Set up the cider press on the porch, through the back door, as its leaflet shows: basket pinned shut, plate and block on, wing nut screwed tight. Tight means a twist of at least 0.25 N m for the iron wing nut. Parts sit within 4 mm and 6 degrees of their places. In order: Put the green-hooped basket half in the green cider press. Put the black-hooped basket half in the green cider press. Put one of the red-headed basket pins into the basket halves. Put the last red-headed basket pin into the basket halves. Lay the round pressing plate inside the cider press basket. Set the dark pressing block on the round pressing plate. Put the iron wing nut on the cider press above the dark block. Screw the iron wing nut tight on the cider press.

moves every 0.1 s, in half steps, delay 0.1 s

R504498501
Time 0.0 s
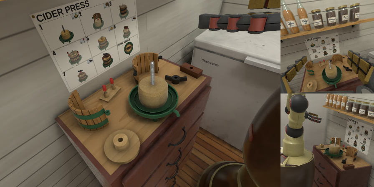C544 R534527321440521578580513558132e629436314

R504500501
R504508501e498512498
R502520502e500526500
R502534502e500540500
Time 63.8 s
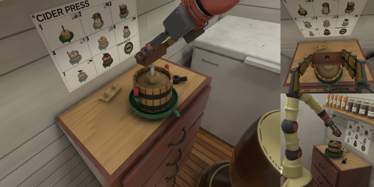C544 R503561359448571547568501574099e634472311

hold
R504496503
hold
hold
hold
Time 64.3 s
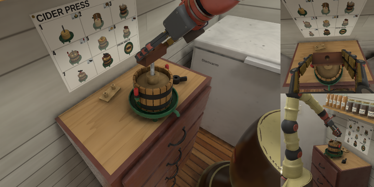C544 R503561359448571547568501574099e634472311

R504504501
R504510501
R504516501
R504514501500500500500
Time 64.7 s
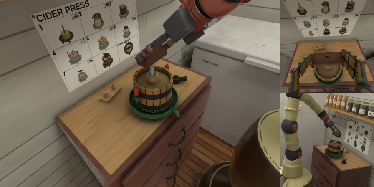C544 R503562359448571547568501574099e634472311

R504516501
R504514501
R504514501
R504514501
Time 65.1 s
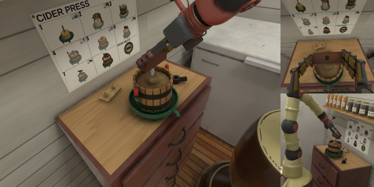C544 R503566359448571547568501574099e632472311

R504520501500500500500
R502526500
R502532500
R502534500
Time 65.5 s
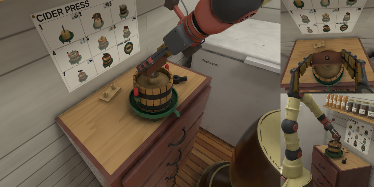C544 R503571359448571547568500574099e630473312

R504530501e477500503
R504520501e483498505
R504508501e487498503
R504502501e493500503
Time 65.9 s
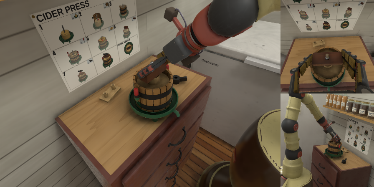C544 R503577359448571547568501574099e627473312

Re494500501
hold
hold
R504500501500500500515
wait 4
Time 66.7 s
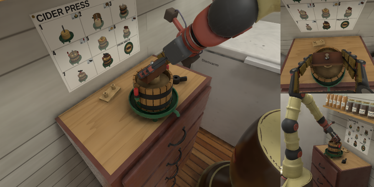C544 R503577359448571547568500574101e626473312

hold
hold
R502496502
hold
